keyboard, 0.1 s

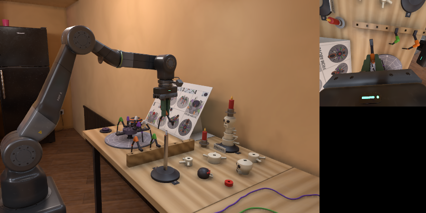R 31 266 1051, 2 100 -3, -71 -1 -70, 12. Base. Camera 427, 0 22 98, 100 -2 0

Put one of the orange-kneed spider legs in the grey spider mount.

> a22 r11 w8 q4 x12
